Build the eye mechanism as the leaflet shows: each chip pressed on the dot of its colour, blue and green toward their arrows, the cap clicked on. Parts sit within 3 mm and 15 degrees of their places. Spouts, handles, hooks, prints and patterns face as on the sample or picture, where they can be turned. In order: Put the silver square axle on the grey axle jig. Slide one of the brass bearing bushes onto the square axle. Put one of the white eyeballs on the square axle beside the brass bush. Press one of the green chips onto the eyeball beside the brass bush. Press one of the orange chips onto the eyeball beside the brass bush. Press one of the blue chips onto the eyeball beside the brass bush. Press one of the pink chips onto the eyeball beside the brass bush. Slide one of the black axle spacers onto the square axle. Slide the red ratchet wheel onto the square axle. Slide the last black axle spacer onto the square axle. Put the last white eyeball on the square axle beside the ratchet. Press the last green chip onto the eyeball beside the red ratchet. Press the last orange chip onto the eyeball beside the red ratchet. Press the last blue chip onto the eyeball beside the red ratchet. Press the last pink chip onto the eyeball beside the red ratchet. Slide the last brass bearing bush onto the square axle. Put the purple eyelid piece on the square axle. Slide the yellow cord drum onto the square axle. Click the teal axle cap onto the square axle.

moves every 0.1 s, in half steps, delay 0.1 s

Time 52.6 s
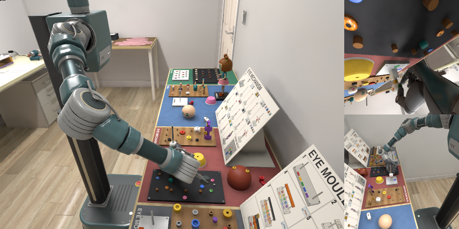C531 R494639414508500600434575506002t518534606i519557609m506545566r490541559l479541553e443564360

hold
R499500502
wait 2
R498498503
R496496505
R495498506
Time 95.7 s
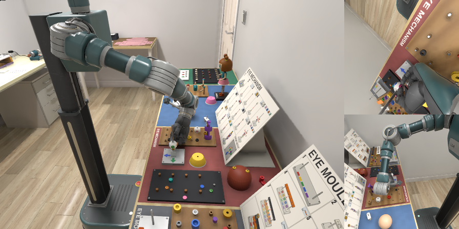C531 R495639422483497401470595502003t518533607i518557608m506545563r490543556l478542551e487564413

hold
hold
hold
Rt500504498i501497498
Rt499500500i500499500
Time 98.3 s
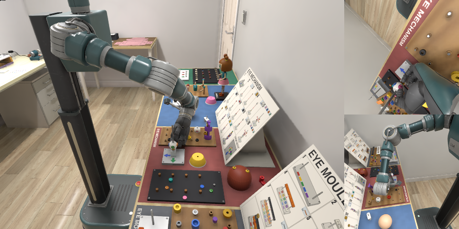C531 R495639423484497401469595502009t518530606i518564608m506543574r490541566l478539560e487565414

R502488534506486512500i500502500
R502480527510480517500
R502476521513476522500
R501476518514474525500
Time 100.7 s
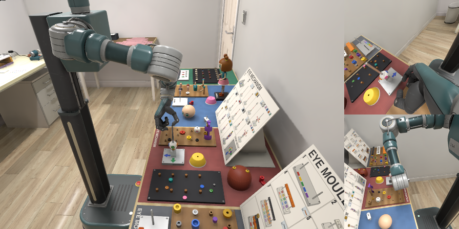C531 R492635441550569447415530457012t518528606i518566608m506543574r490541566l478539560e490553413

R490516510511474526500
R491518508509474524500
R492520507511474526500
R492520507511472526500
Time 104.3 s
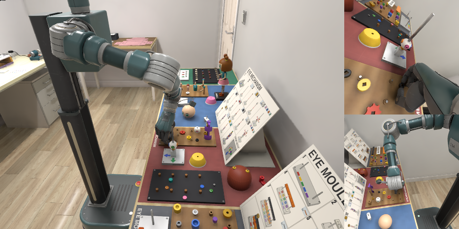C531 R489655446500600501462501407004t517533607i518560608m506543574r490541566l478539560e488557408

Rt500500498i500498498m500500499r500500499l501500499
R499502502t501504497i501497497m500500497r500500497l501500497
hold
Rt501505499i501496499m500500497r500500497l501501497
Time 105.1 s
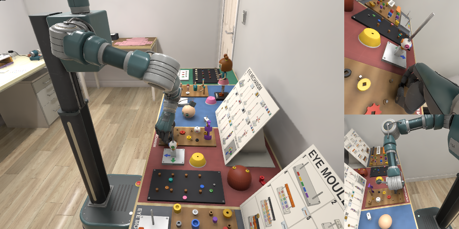C531 R489655446500600501462501407003t518533605i519560607m506543568r490540560l479540554e488558408

R499502502i500494498m500500497r500501497l500500498
hold
hold
Rm500501498r500501498l500501499
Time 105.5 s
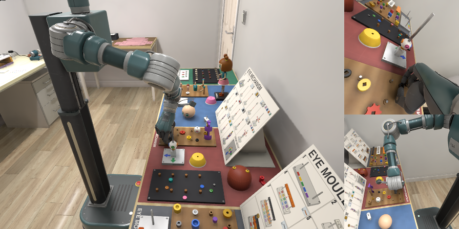C531 R489655446500600500462501407003t518533606i518560607m506544564r490541557l479540552e488558408

hold
R499496502
R497478500497498500500
R497456500493498500500m500501499r500501499l500501499
R498430493487496498500
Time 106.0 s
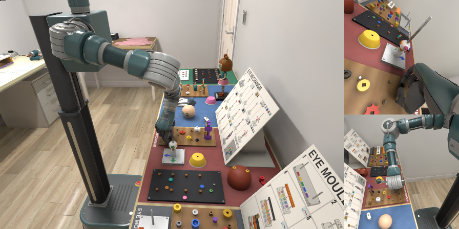C531 R489649446500600497463498407004t518533606i518560608m506545563r490542556l478541551e488555408

R497414488485496496500
R498406479485498496500
R500406470487500498500
R501408458490504497500
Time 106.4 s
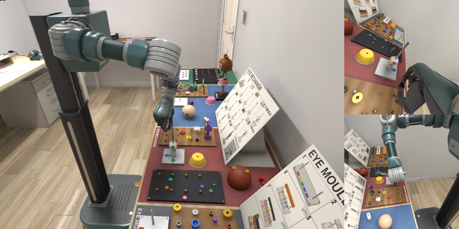C531 R489632441503599489465490407004t518533606i518560608m506545562r490543556l478542551e489543405

R503412452494508498500
R509422442503514500500
R513436432507520500500
R514460431513524502500
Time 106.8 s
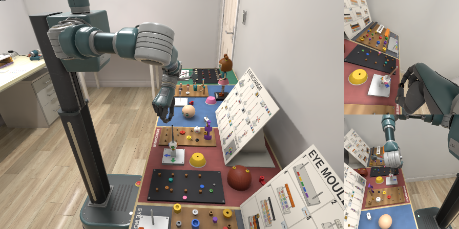C531 R491615427502599490454492411004t518533606i518560608m506545562r490543556l478542551e482531390

R517482440516526502500
R513498460516522502500
R508506479512514501500
R502506494507508500500
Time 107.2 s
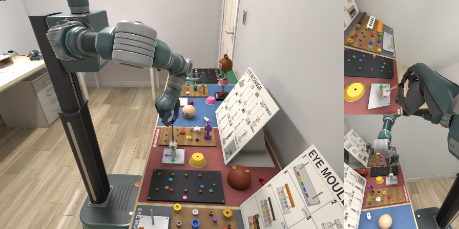C531 R494614419500600500443500418004t518533606i518560608m506545562r490543556l478542551e474530379

hold
hold
R498500503
R498502503498500499500
R498506503497502500500
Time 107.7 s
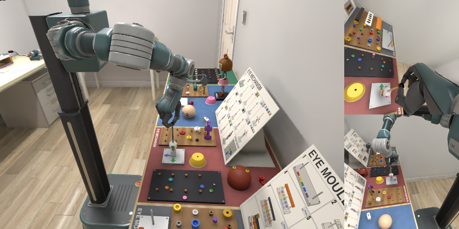C531 R494615419500600501442501419004t518533606i518560608m506545562r490543556l478542551e473530378

R498508503
R498508503e502498501
R498508503
R498506503
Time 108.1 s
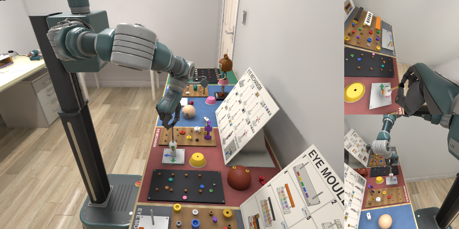C531 R494617419500600500441500419004t518533606i518560608m506545562r490543556l478542551e474531379

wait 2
R499500502
hold
R499502502500500497500
R499510502496500492500
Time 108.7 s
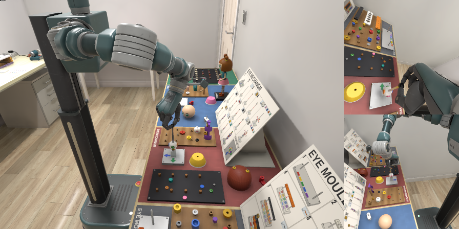C531 R494618419501600500441501419004t518533606i518560608m506545562r490543556l478542551e474531379

R497522500491500486500
R496530502486500482500
R496534505484500481500
R498534503486500479500
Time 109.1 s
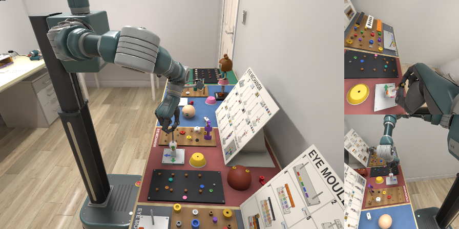C531 R494623419512599492441500419004t518533606i518560608m506545562r490543556l478542551e477534382

R498536503486500479500
R496540502488500483500
R496544502490500487500
R499544502494500491500t499503499i501494496
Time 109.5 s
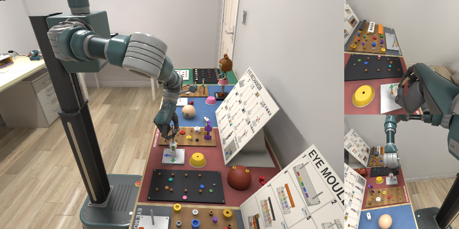C531 R494633419525595482441500419004t518533606i518559608m506545562r490543556l478542551e480540387

R499538502
R499522502
hold
hold
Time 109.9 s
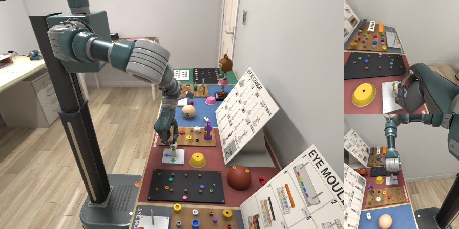C531 R494636419526595482441501419004t517533606i518559606m506545562r490543556l478542551e481543388

R499504502t500503499i501496499
Rt500501500i500499500
R498504503t500499500i500501500
Rt500498500
Rt500497501i500502500
Rt500497501i500503500
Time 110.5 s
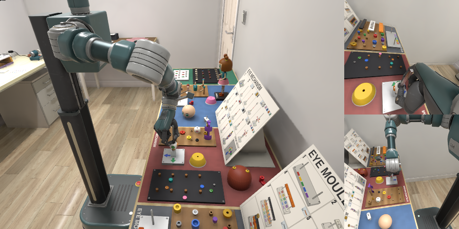C531 R494637419526595482441501419006t517532606i518560606m506545562r490543556l478542551e481543388

Rt500496501i500503500
Rt499496501i499502500
Rt499496500
Rt500498500i500501501m500499503r500499502l500499501
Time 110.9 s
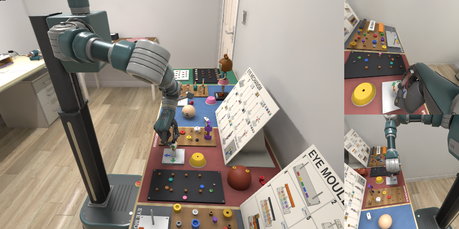C531 R494637419525595482441501419012t517527606i518564606m506545562r490543556l478542551e481543388

R496498502i499503501m500499506r500498506l501498505
R487496510t500496500i499507501r500499505l500499504
R473494522m500500506r500499503l501498504
R468498549500500503500m500500505r500500502l501499504
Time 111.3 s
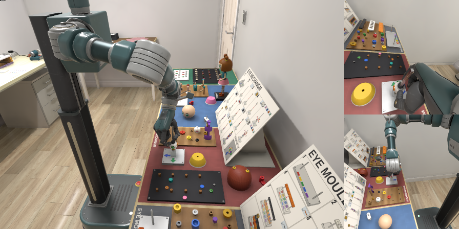C531 R493637420526595482441501419017t517525606i517569607m506544568r490541561l478540555e481544389

R474502575501498506500i500502500m500499505r500500502l501499504e527516550
R494512595506496509500t500499500r500500502e533522570
R513522602509492512500r500500502
R536532595511486516500r500500502l500500501
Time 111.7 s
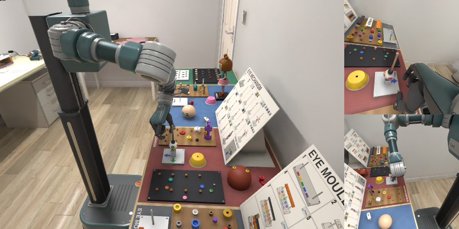C531 R489638436521597485443500418020t517523606i517571608m506543574r490541563l479539559e487548402

R552536584511480518500r500500502
R559538574512476521500
R560538567513472522500
R543532550511476518500
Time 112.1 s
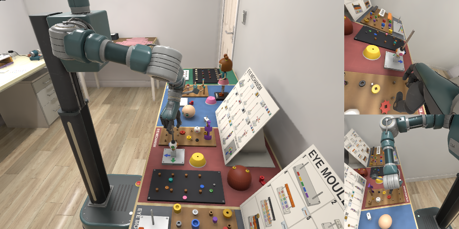C531 R501647455506600497458500409020t517522606i517572608m506543574r490541565l479539560e491555417

R524524531508480513500
R508514513505488506500
R502504504
R500500500500500500500
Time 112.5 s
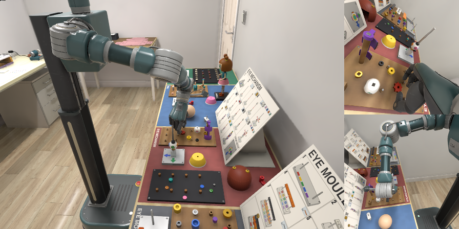C531 R504651460500600501467501406020t517522606i517572608m506543574r490541565l479539560e491557420

hold
hold
R497506500
R497514500
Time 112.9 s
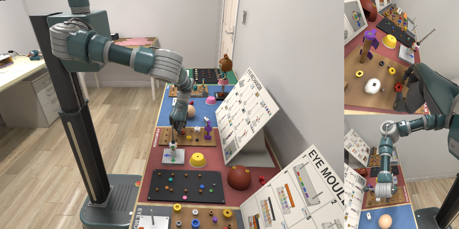C531 R505651459500600501466501406020t517522606i517572608m506543574r490541565l479539560e491557421

R499518502
R499518502
R499514502
R499510502
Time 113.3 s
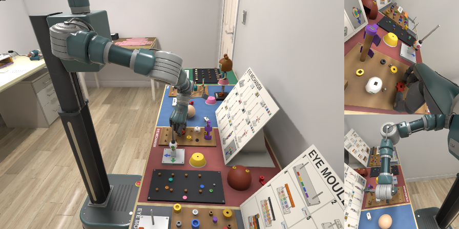C531 R505655459500600501466500406020t517522606i517572608m506543574r490541565l479539560e490560422

hold
hold
hold
Rt500505500i500496500
hold
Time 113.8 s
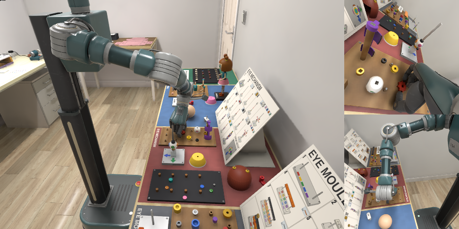C531 R505655459500600501466501406019t517523606i517571607m506543574r490541565l479539560e490560422

Ri500496500
Ri500496501
Rt500501500i500496501
Rt500499500i500500501
R499502502t500500499i500499499
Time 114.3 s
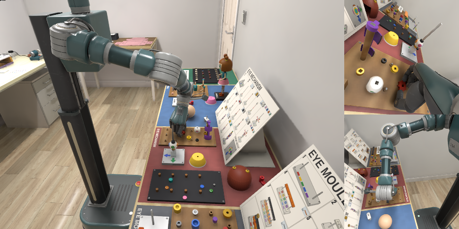C531 R505655459500600501466501406013t517526606i517566608m506543574r490541565l479539560e490560422

Rt500503498i500497498m500500497r500500497l500500498
Rt501504498i501496498l501500497
Rt501505499i501495499m500500497
Rm500500497r500500497l501501497
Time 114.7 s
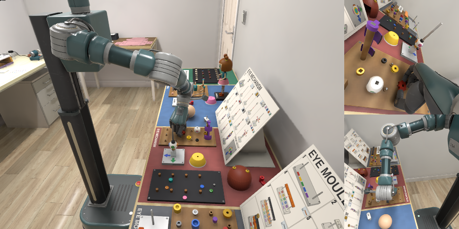C531 R505656459500600501466501406012t518528605i518565607m506543571r491541563l479539557e490560422

Rm500500497
Ri501494499m500500497r499500497l500500498
R497486500m500500497r499500497l500500498
R497460498500502500500
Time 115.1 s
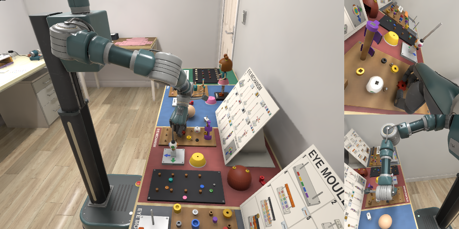C531 R504654459500600501466501406011t518528606i518565608m506543566r490540559l479540554e490560421

R497430488498504499500m500500497r500501498l500501498
R495406476498504499500
R494394471498504499500
R494390465500504500500i501494497m500501499r500501499l500501499
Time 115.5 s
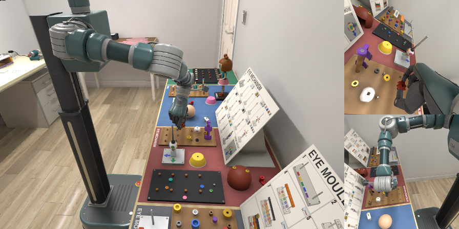C531 R504637455501600500464501407011t518528606i518565608m507543564r490541557l479540552e491548413

R493394460500504500500
R490398453500504500500
R484410441500506500500t499504498m500501499r500501499l500501499e474416441
R478426423499506502500e465418434
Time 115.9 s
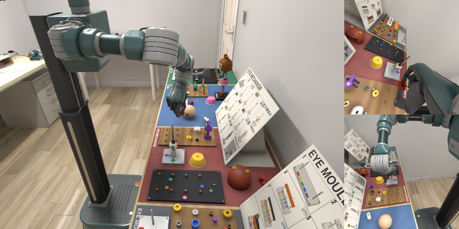C531 R502614442501600501461501408012t518528606i518565608m506545563r490542556l478542551e487532400

R470454410499504502500
R466488402499504502500
R467514410
R473526432
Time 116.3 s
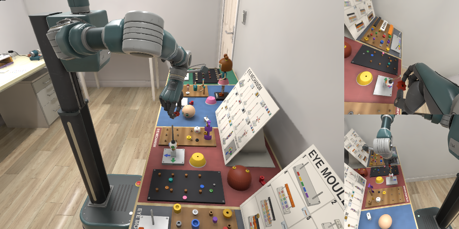C531 R496611424501600501458501409012t517528606i518565608m506545563r490543556l478542551e477526383

R483524462499500502500
R492514487
hold
hold
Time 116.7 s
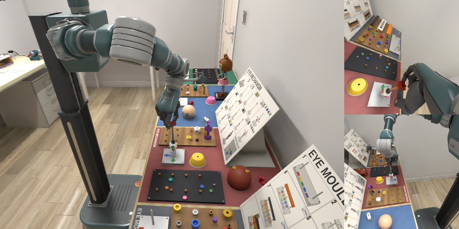C531 R494615419500600500459500409012t517528606i518565608m506545563r490543556l478542551e474528379

hold
R497500500500502500500
R499502502
R498506503500502500500
R498506503
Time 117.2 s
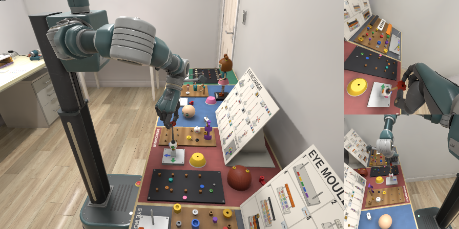C531 R494616419500600501458500409012t517528606i518565608m506545563r490543556l478542551e474528379

R498508503
R499508502
R499506502
hold
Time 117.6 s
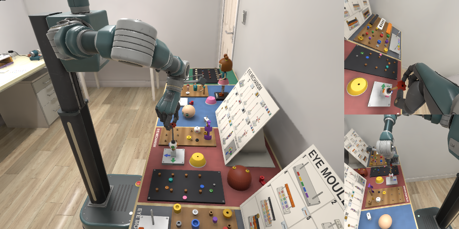C531 R494617419500600500457500410012t517528606i518565608m506545563r490543556l478542551e474529380

hold
hold
R498510503496500492500
R496522502494500485500
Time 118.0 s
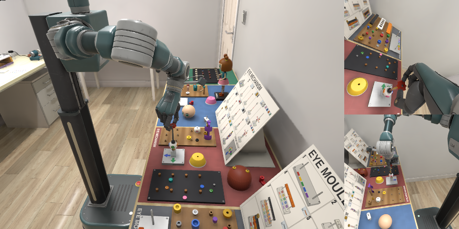C531 R494618419502600500457500410012t517528606i518565608m506545563r490543556l478542551e475529380

R496528502492500481500
R496530502491500478500
R498532503490500477500e516512519
R498534503490500477500e516518519
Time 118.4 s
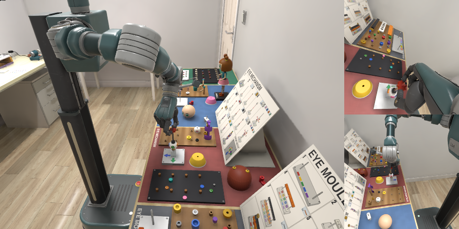C531 R495625419518598492457501410012t517528606i518565608m506545563r490543556l478542551e477533383

R498536503490500480500e516522519
R496538502490500483500e514532518
R499538502
R498534503498500496500
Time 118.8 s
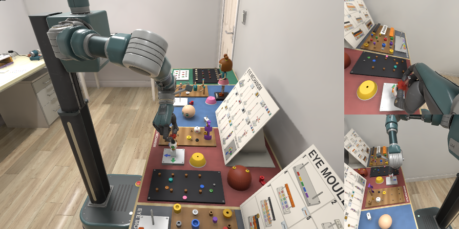C531 R495632419527595487458500409012t517528606i518565608m506545563r490543556l478542551e480538387

R499520502t501504499
hold
hold
hold
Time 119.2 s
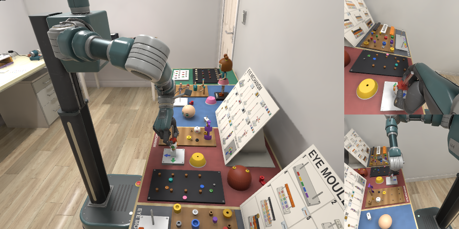C531 R495635419528595487458500409012t518528607i518565608m506545563r490543556l478542551e481540387

R496500502t500502499i500496498
Rt500501500i500499500
Rt500499500i500501500
Rt499498500i500502500
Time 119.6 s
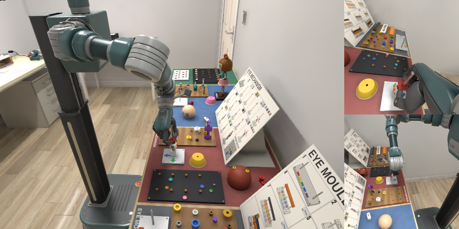C531 R495635419528595487458501409013t518528607i518566608m506545563r490543556l478542551e480540387

Rt499497500i500502500
Rt500497500i500503500
Rt500496500i500504500m500499503r500499502l500499502
Rt499497500i499504500m500499506r500499504
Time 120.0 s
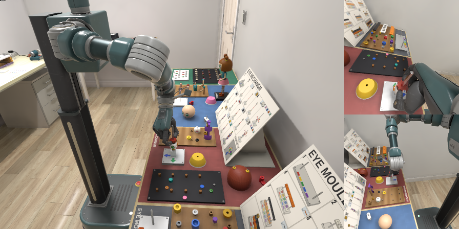C531 R495635419528595487457501409018t518524607i518569608m506545563r490542556l478542551e480540387

R498498503i499502500r500497505l501498505
R486496509m500500506r500499506l501499503
R472494517500498500500m500500506l501498504
R466488529498488499500r500501503l501498503
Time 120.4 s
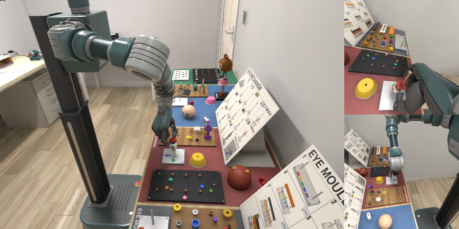C531 R491634421528595488459501409021t517522607i517571608m506544573r490541563l479539557e481541388

R470484543498474496500r500500502
R493480562497466498500r500500502l500500502
R520480577496462499500
R550490580496464502500
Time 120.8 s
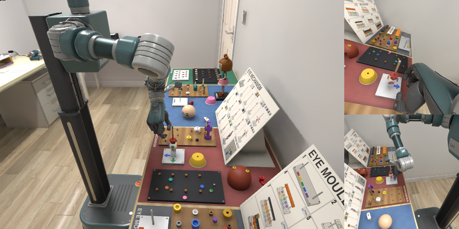C531 R492631434532595493482499402021t517522607i517571608m506544574r490541566l479539559e486540397

R574506571498466503500e526488565
R590524550499472504500
R594538531501478506500
R591554516503486510500e504532515
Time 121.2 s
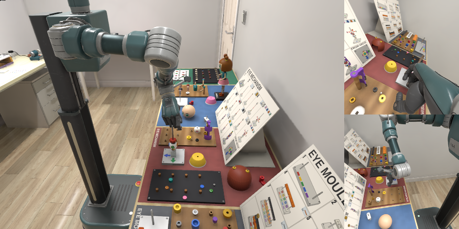C531 R511637444529596498501498400021t517522607i517571608m506544574r490541566l479539559e490540408

R584564505503490512500e496556499
R558566499504496511500
R531560496504500508500
R510538500502500504500
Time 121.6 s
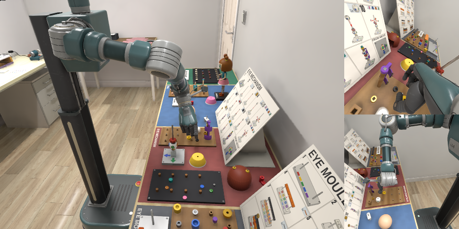C531 R521650444521598501503501400021t517522607i517571608m506544574r490541566l479539559e490550410

R502516501
hold
hold
R498506499t500502500i500498500
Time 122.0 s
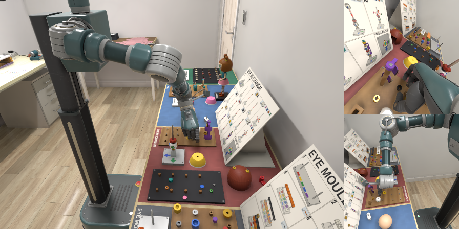C531 R521651444521598502504501400021t517522607i517571608m506544574r490541566l479539559e490551410

R498514499t501505500i501495500
R499518502
R498518503e494526498
R498516503t500499500e492528491
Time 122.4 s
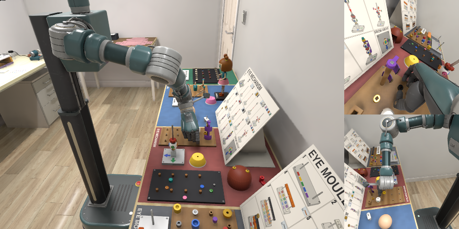C531 R521654444521598502504501400014t518527607i518567608m506544574r490541566l479539559e489555411

R497510500t499500499i500497499r500500499e492524491
R499504502i500499500r500499500
R499500502500500500500t500501500i500499500
Rt501502500i500501500r500500501
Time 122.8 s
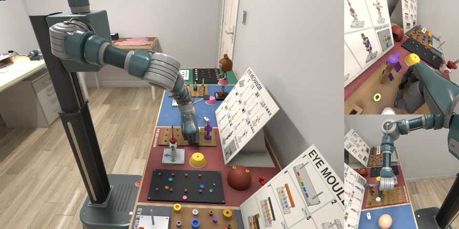C531 R521655444521598502504501400012t517528606i518565607m506544574r490540566l479539559e488558409

hold
Rt500502500i500497500
Rt500505500i500496500
Ri500495500
R497500500i501495500
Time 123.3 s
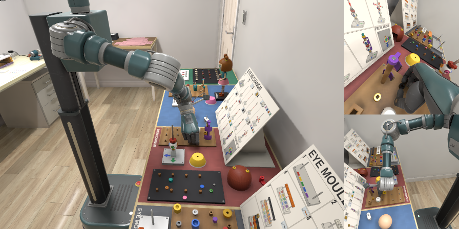C531 R521655444521598502504501400006t518532606i518561608m506544574r490540566l479539559e488557409

Rt500502500i501495500m500500501
Rt500498500i500499500
R499502502t500501499i500498499m500500499r500500498l500501499
Rt500504498i500497498m500500497r500500497l501500497
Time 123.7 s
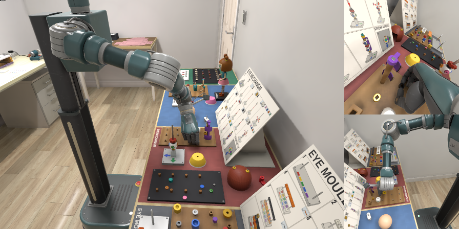C531 R521655444521598502504501400006t518531606i518560608m507544574r490540566l479539559e488558409

Rl501501497
Rt501505498i501495498m500500497r500500497
Rm500500497r500500497l500500498
Ri501494498m500500497l500500498
